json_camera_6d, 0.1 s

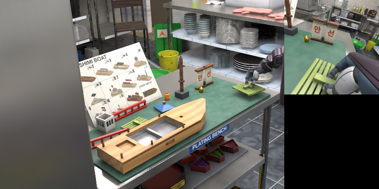R 519 -46 1904, -31 93 21, -47 -34 82, 4, tips 13 26 104, 14 49 106, 6 37 56, -8 34 50, -18 33 45. Base. Camera 1673, -7 -91 -42
{"arm": {"position": [0.519, -0.046, 1.904], "rotation": [-0.828, -0.155, -0.539, -0.468, -0.339, 0.816], "gripper": 0.004, "thumb": [0.013, 0.026, 0.104], "index": [0.014, 0.049, 0.106], "middle": [0.006, 0.037, 0.056], "ring": [-0.008, 0.034, 0.050], "little": [-0.018, 0.033, 0.045]}, "base": [0.000, 0.000, 0.000]}

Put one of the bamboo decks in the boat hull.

{"arm": {"position": [0.504, -0.086, 1.873], "rotation": [-0.820, -0.151, -0.552, -0.483, -0.334, 0.809], "gripper": 0.000, "thumb": [0.013, 0.035, 0.102], "index": [0.015, 0.040, 0.103], "middle": [0.006, 0.037, 0.055], "ring": [-0.008, 0.034, 0.050], "little": [-0.018, 0.034, 0.044]}, "base": [0.000, 0.000, 0.000]}
